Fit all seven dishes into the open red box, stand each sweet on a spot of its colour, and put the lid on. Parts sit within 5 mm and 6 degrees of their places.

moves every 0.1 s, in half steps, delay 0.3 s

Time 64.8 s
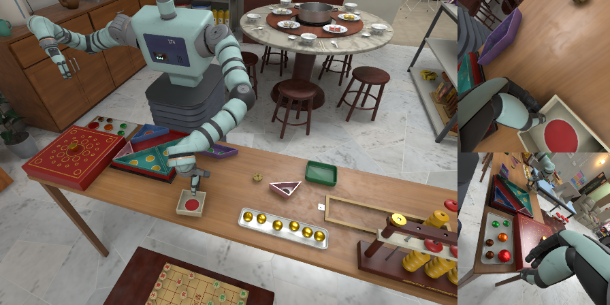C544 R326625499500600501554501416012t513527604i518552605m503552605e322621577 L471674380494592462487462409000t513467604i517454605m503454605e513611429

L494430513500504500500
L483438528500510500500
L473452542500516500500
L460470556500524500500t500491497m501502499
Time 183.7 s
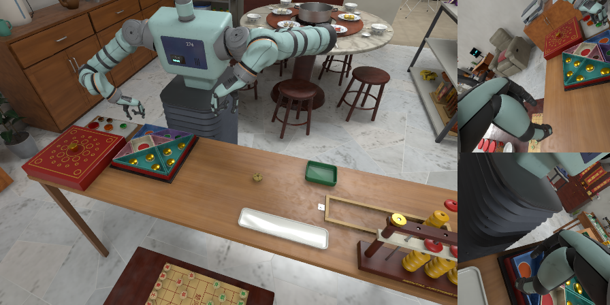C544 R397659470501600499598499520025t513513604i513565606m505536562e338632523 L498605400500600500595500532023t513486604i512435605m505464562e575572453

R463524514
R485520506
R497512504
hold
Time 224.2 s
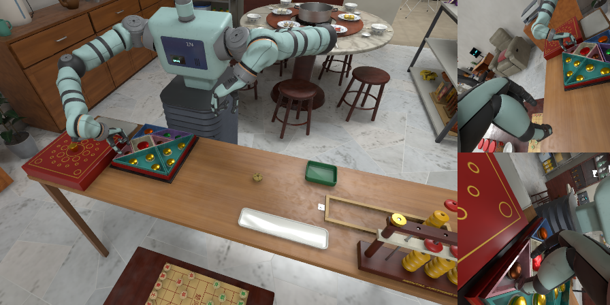C544 R396665429529595492526500596027t512512605i513566606m506537560e353603473 L498605400500600500595500532023t513486604i512435605m505464562e575572453

R431466499502472511500
R411480497501464516500
R395490497501460520500
R387496497500456522500
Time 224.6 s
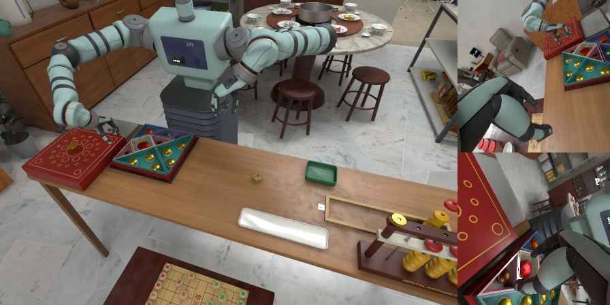C544 R389653429525597495517501599028t512511605i513567606m505536562e352592473 L498605400500600500595500532023t513486604i512435605m505464562e575572453

R389500498498456522500
R397502499497460520500
R415506500497466518500
R437512502496474513500
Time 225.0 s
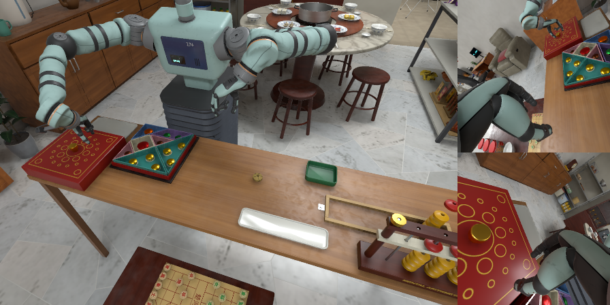C544 R366651428512599501486501599028t512511605i513567606m505536562e354583471 L498605400500600500595500532023t513486604i512435605m505464562e575572453

R461512502497484508500
R482510501499492504500
R494504501
hold
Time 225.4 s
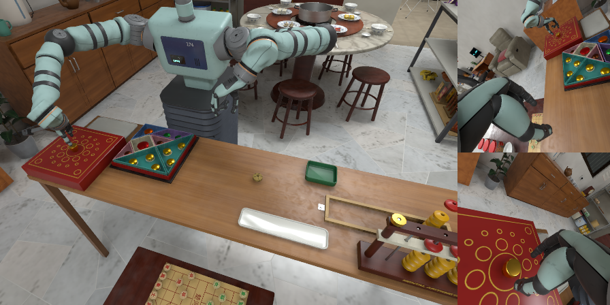C544 R349654427502600500464500593028t512511605i513567606m505536562e354580472 L498605400500600500595500532023t513486604i512435605m505464562e575572453

hold
R499504504
R501512504
R502524502498500502500
R502532502
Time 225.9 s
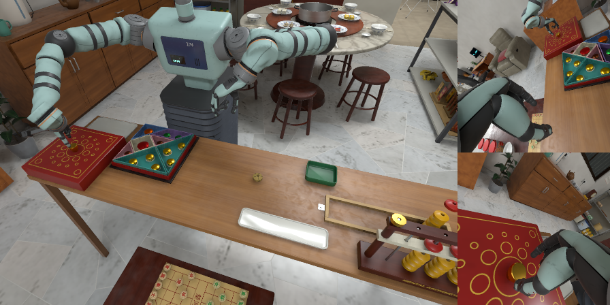C544 R347655427500600500462500593028t512511605i513567606m505536562e354581472 L498605400500600500595500532023t513486604i512435605m505464562e575572453

R501532504
R499530504t500504500i500497500
R500520502t500506500i500495500
R499510504i500495500
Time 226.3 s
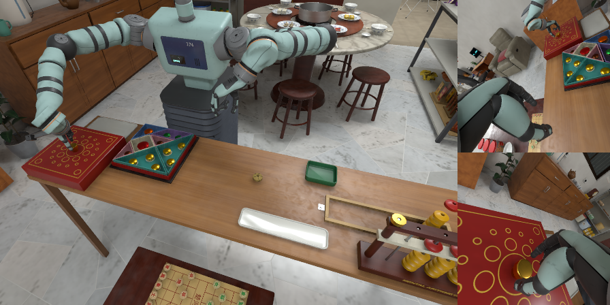C544 R348660427500600499462500593028t512511605i513567606m505536562e354584472 L498605400500600500595500532023t513486604i512435605m505464562e575572453

R500502502t500505500i500494500
Rt500505500i500494500
Rt500505500i500494500
Rt500505500i500494500
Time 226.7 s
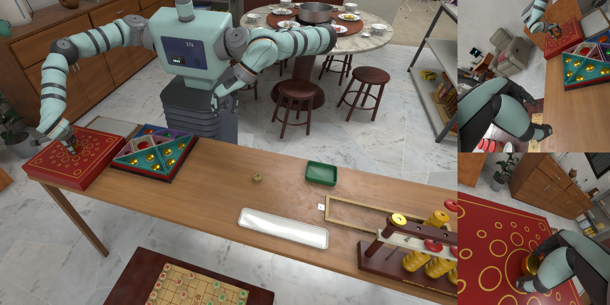C544 R347665427500600499462500593021t513516605i513563606m505536562e354588471 L498605400500600500595500532023t513486604i512435605m505464562e575572453

Rt500506500i500493500
Rt500503499i500496499
Rt501509498i501491497m500500499
Rt501514496i502485495m500500497
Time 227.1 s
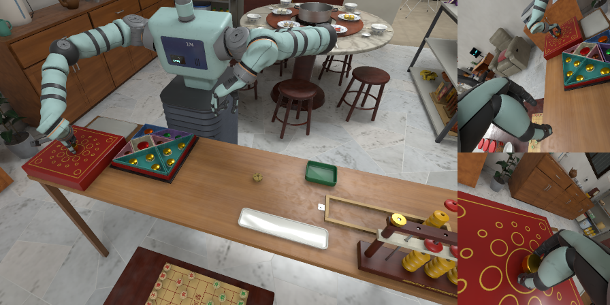C544 R347665427500600499462500593014t513520605i513557606m505536562e354588471 L498605400500600500595500532023t513486604i512435605m505464562e575572453

Rt501516495i502485495
Rt501516495i502485495m500500497
Rm500500497
hold
R501494504m500500497
hold
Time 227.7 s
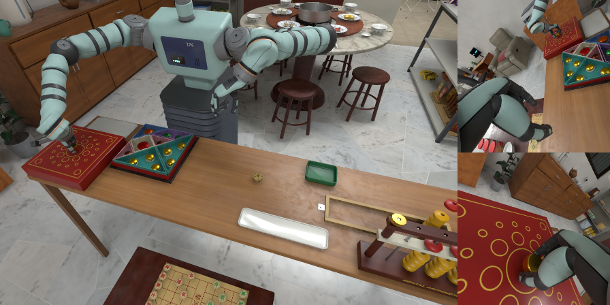C544 R347666427500600499462500593010t512523604i513554605m505537559e354588471 L498605400500600500595500532023t513486604i512435605m505464562e575572453

R501494504
Rm500500498
hold
hold
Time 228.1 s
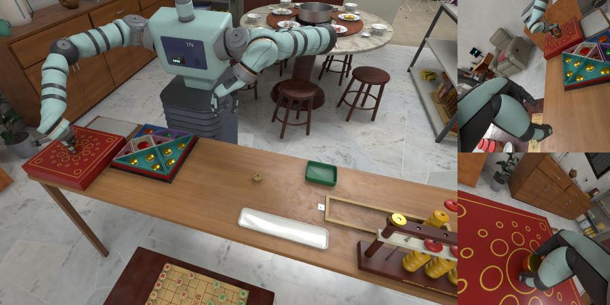C544 R348666427499600499462500593010t512523604i513554605m505537556e354588471 L498605400500600500595500532023t513486604i512435605m505464562e575572453

R500486502m500501498
R500476502
R499462504
R503448505
R513438504
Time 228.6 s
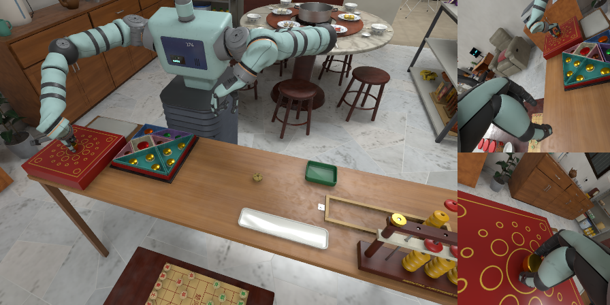C544 R348665427499600499462500593010t512523604i513554605m505537554e354587471 L498605400500600500595500532023t513486604i512435605m505464562e575572453

R525438506
R543450507
R561464510
R579478513
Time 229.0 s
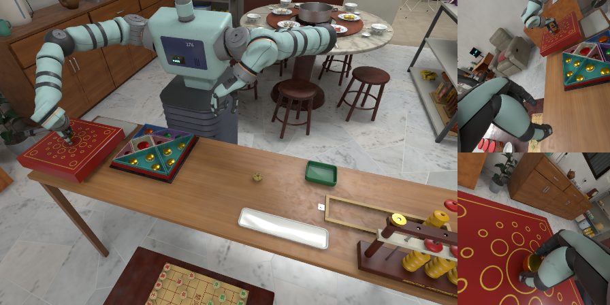C544 R350653428500600499462501593010t512523604i513554605m505538552e353580473 L498605400500600500595500532023t513486604i512435605m505464562e575572453

R593488513
R597496512
R599496512
R599496514e529520474
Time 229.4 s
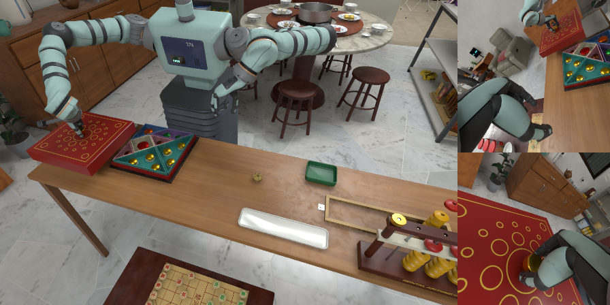C544 R364647429499600499462501593010t512523604i513554605m505538552e355574472 L498605400500600500595500532023t513486604i512435605m505464562e575572453

R597496514e531522475
R597498514e539520472
R599496514
R599496514
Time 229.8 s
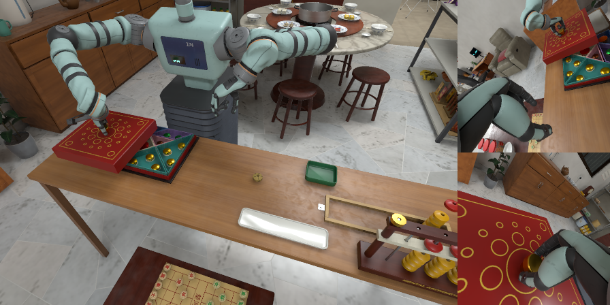C544 R386647432499600499462500593010t512523604i513554605m505538552e360576468 L498605400500600500595500532023t513486604i512435605m505464562e575572453

R595498514
R587504512
R575512510
R558516508
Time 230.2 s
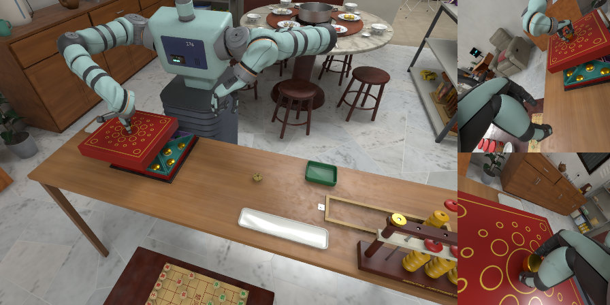C544 R408647435499600499462500593010t512523604i513554605m505538552e369580462 L498605400500600500595500532023t513486604i512435605m505464562e575572453

R537516506
R519514505
R505510505
R499504504
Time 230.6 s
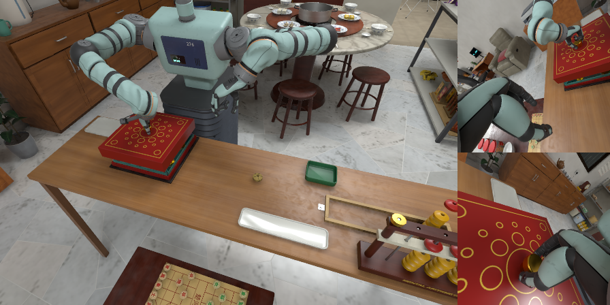C544 R423650436499600500462500593010t512523604i513554605m505538552e380585458 L498605400500600500595500532023t513486604i512435605m505464562e575572453

hold
hold
hold
hold
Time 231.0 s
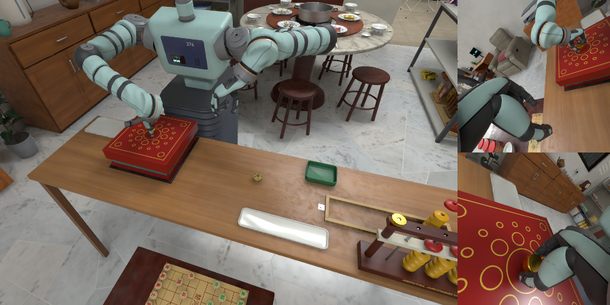C544 R425653436499600500462500593010t512523604i513554605m505538552e382588457 L498605400500600500595500532023t513486604i512435605m505464562e575572453

hold
R498496502
R498498502
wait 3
R499498504
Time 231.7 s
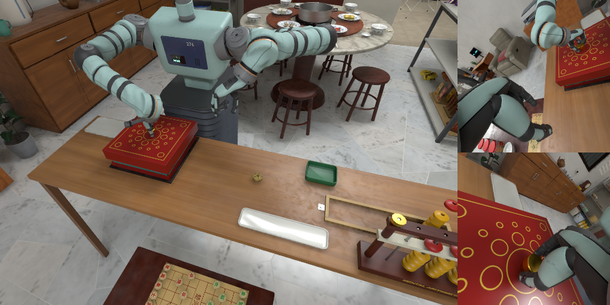C544 R425653436499600500462500593010t512523604i513554605m505538552e382588457 L498605400500600500595500532023t513486604i512435605m505464562e575572453

R500502502
R498510502500500502500
R498516502
R500520502
R500520502500500500500
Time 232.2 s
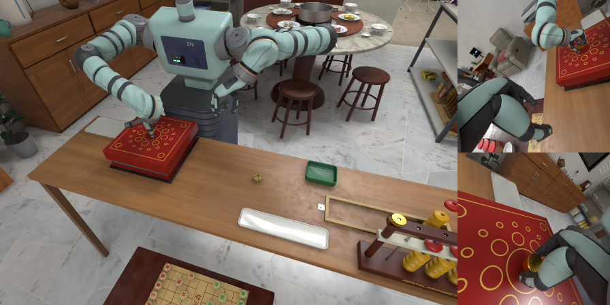C544 R425654436499600499462500593010t512523604i513554605m505538552e382588457 L498605400500600500595500532023t513486604i512435605m505464562e575572453

R499520504
R499520504
R497514504
R498506502
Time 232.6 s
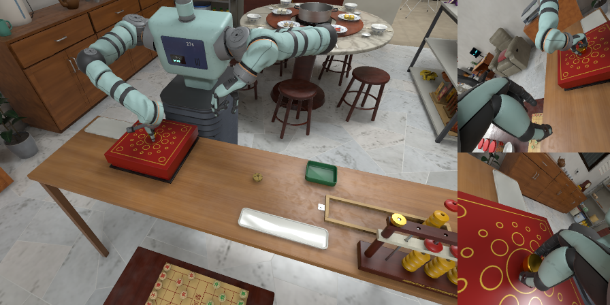C544 R425659436498600500462500593010t512523604i513554605m505538552e383591456 L498605400500600500595500532023t513486604i512435605m505464562e575572453

R500500502
hold
hold
R497498504t501511497i502489497
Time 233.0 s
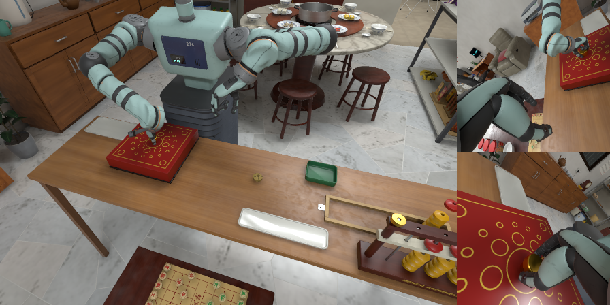C544 R425663436498600500462500593010t512523604i513554605m505538552e384594456 L498605400500600500595500532023t513486604i512435605m505464562e575572453

Rt500504499i500496499
Rt500499500i500501500
R500498502t500499500i500502500
Rt500499500i500502500
Rt500498500i500502500
Rt500494500i500507500m500500502
Rt500488500i500513500m500499505
Rt500488500i500513500m500498506
Rt501489500i501511500m500499506
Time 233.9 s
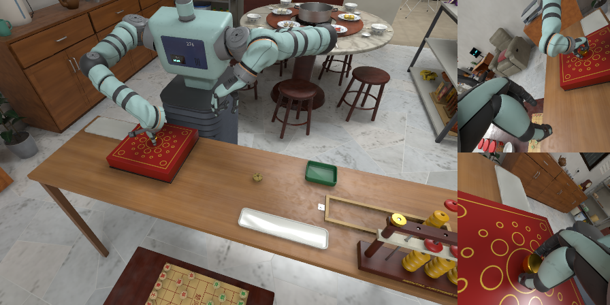C544 R425664436498600500462500593014t512520604i513557605m505538552e384594456 L498605400500600500595500532023t513486604i512435605m505464562e575572453

Rt500498500m500500505
Rt500502500i500503500
Rt500499500i500506499
R498490502t500492500i499507500m500500501
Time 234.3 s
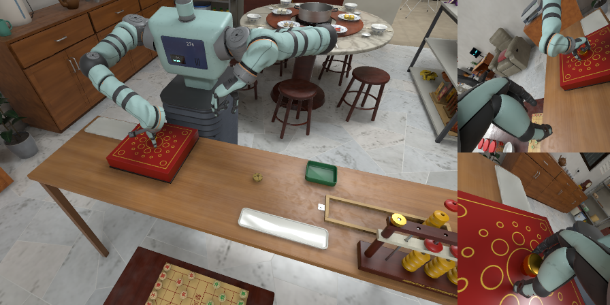C544 R425664436498600500462500593033t513508604i513571605m505536559e384594456 L498605400500600500595500532023t513486604i512435605m505464562e575572453

R497478504t500484499i499510500
R496462510t500488500i500507501
R495448515t500494500
R493434529
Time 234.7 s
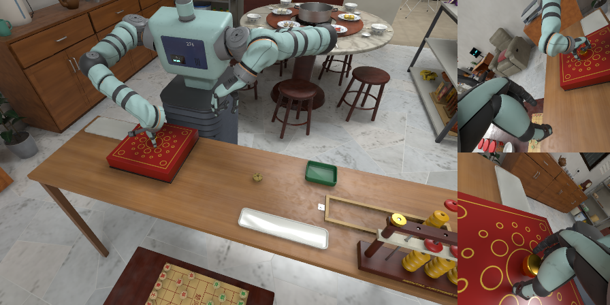C544 R425663436499600500462500593040t513504604i513578605m505536562e384594456 L498605400500600500595500532023t513486604i512435605m505464562e575572453

R487424542i500499500e464462512
R483422556502500500500e457464517
R481424564e456462521
R482432562e460470522
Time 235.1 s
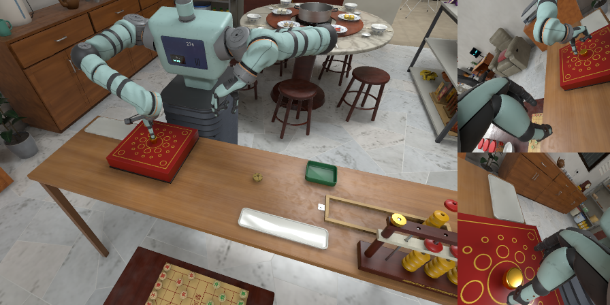C544 R424651440499600499462500593052t512495604i513584606m505536562e380587458 L498605400500600500595500532023t513486604i512435605m505464562e575572453

R485444552
R490462537
R492476523
R496488512
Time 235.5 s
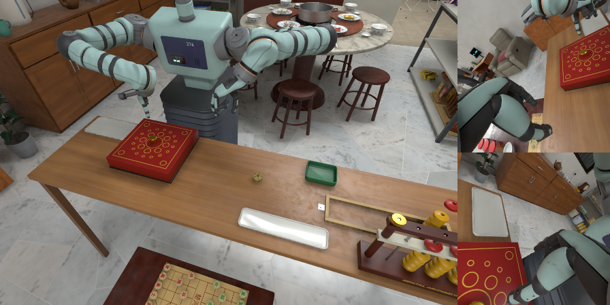C544 R420635453499600499462500592052t512495604i513583605m505536562e369579462 L498605400500600500595500532023t513486604i512435605m505464562e575572453

hold
hold
hold
hold
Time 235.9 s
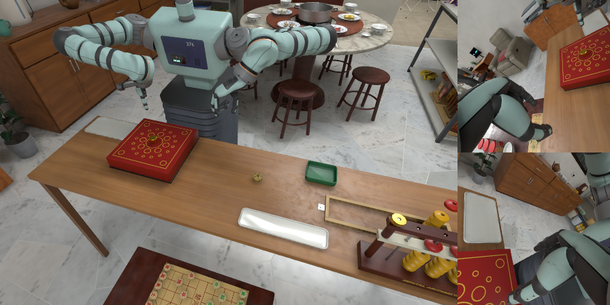C544 R419631457498600500462500593052t512495604i513583605m505536562e366577464 L498605400500600500595500532023t513486604i512435605m505464562e575572453

hold
hold
hold
hold
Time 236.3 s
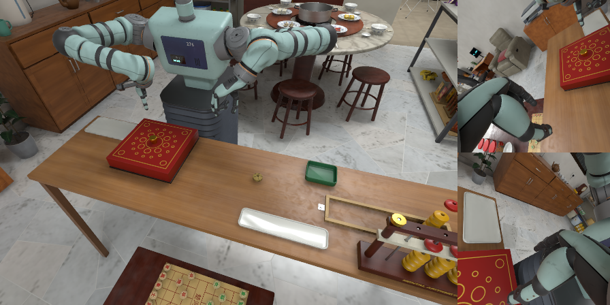C544 R419631457498600500462499593052t512495604i513583605m505536562e366577464 L498605400500600500595500532023t513486604i512435605m505464562e575572453

hold
hold
hold
hold
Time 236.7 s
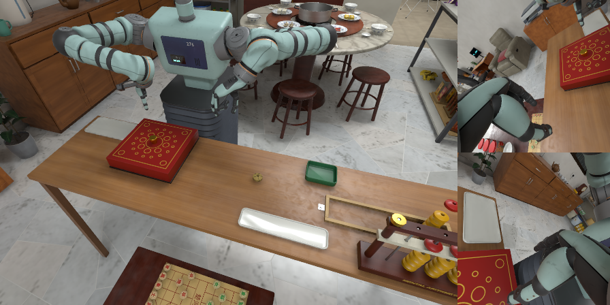C544 R419631457498600500462499593052t512495604i513583605m505536562e366577464 L498605400500600500595500532023t513486604i512435605m505464562e575572453

done
